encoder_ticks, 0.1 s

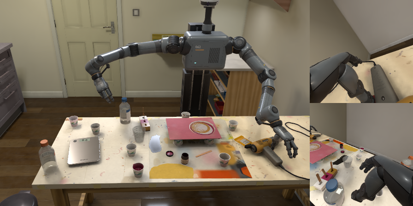R joints -31 76 35 74 120 -77 -35, 350 -643 975, -5 42 -90, 99 12 0, 70, tips 17 3 123, 27 90 124, 6 90 125, -13 40 66. L joints 38 43 -56 70 3 -46 88, 729 302 821, 28 4 -96, -88 -39 -27, 96, tips 18 13 121, 29 -105 124, 6 -107 124, -13 -40 66. Torso joints 677. Base. Camera 1731 -464 1683, -88 6 -48, 6 100 1
1698,2912,2448,2890,3415,1167,1655,70,17,3,123,27,90,124,6,90,125,-13,40,66,2475,2542,1412,2844,2087,1527,3046,96,18,13,121,29,-105,124,6,-107,124,-13,-40,66,677,0,0,2048

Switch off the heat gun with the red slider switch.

1699,2912,2447,2889,3415,1166,1654,70,17,3,123,27,90,124,6,90,125,-13,40,66,2458,2558,1424,2884,2049,1506,3070,96,20,7,122,29,-105,124,6,-107,124,-13,-40,66,677,0,0,2048
